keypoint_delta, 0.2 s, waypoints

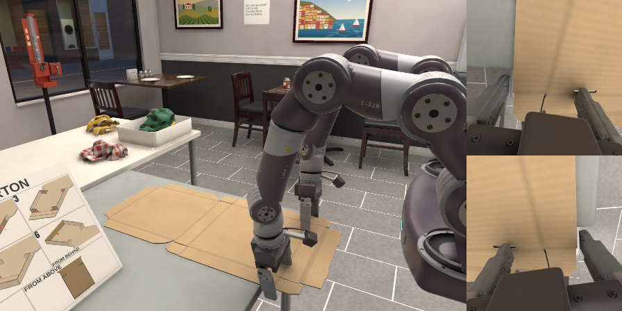R 229 556 886, -1 97 -25, 45 23 87, 94. L 103 556 644, 19 97 15, 45 -23 86, 94. Base. Camera 1344, 0 36 93, 100 1 0

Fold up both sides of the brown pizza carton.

R496503493502500503498498496 L504503507503499504498500496 B500500500
